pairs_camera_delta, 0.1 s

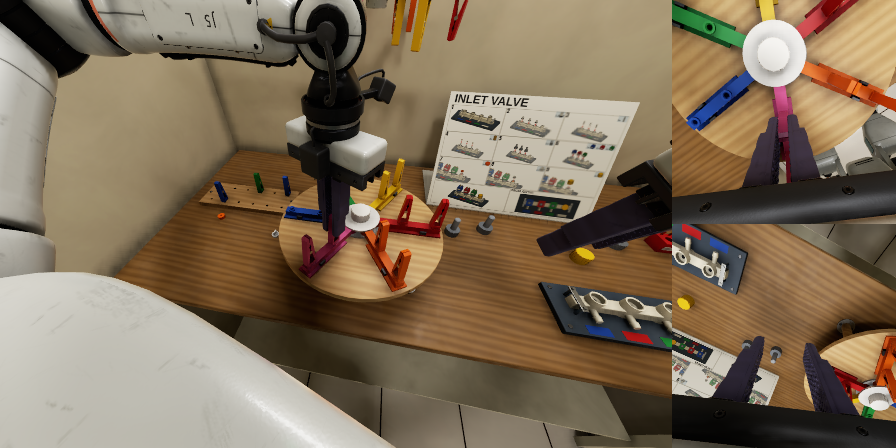R 292 20 272, 8 38 92, -99 16 2, 50. L -4 2 389, 0 70 72, 76 46 -45, 11. Base. Head 28 46. Camera 444, 0 -70 -72

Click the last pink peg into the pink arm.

R: position x=+0 y=+0 z=+0 | L: position x=+1 y=-1 z=-1 rotation rx=+0.1 ry=+0.2 rz=-0.1 grip=+14 | base forward=+0 left=+0 turn_left=+0.0
